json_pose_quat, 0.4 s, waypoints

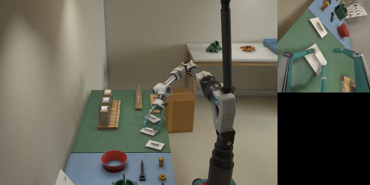R 484 -156 52, 51 63 -59, 86 -32 40, 71, tips 0 -42 200, 36 21 199, -36 21 200. Base. Camera 808 1618 1156, -13 -89 -43, -99 14 0
{"arm": {"position": [0.484, -0.156, 0.052], "rotation": [0.082, -0.679, -0.579, -0.444], "gripper": 0.071, "thumb": [0.000, -0.042, 0.200], "index": [0.036, 0.021, 0.199], "middle": [-0.036, 0.021, 0.200]}, "base": [0.000, 0.000, 0.000]}

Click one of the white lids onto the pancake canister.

{"arm": {"position": [0.489, -0.151, 0.039], "rotation": [0.081, -0.679, -0.579, -0.444], "thumb": [0.000, -0.041, 0.200]}}
